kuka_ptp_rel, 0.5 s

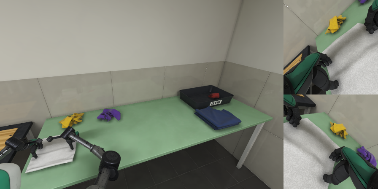R joints 85 29 -66 79 45 -70 43, 696 -105 19, 2 1 -100, 100 8 2, 56, tips 15 11 124, 21 82 125, 4 82 125, -13 82 122, -28 84 109. L joints 81 26 -59 78 39 -73 40, 702 106 19, 3 0 -100, -100 6 -3, 61, tips 15 -9 124, 21 -85 125, 4 -85 125, -13 -85 122, -27 -88 109. Torso joints 144. Base. Camera -125 -339 774, 84 -30 -45, -34 -94 1

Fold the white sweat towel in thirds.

R: PTP_REL {A1 0.00, A2 -0.04, A3 -0.01, A4 -0.08, A5 0.00, A6 0.02, A7 -0.03}
R: GRIP(43.9)
R: SET_thumb({thumb_x -0.2, thumb_y 6.0, thumb_z -0.2})
R: SET_index({index_x 0.0, index_y -6.3, index_z 0.0})
R: SET_middle({middle_x 0.0, middle_y -6.0, middle_z 0.0})
R: SET_ring({ring_x 0.0, ring_y -6.3, ring_z 0.0})
R: SET_little({little_x 0.1, little_y -5.4, little_z 0.1})
L: PTP_REL {A1 0.03, A2 -0.05, A3 0.01, A4 -0.11, A5 0.02, A6 0.02, A7 -0.06}
L: GRIP(50.8)
L: SET_thumb({thumb_x -0.5, thumb_y -4.7, thumb_z 0.5})
L: SET_index({index_x 0.0, index_y 6.4, index_z 0.0})
L: SET_middle({middle_x 0.0, middle_y 6.6, middle_z 0.0})
L: SET_ring({ring_x 0.0, ring_y 6.6, ring_z 0.0})
L: SET_little({little_x 0.0, little_y 4.3, little_z 0.0})
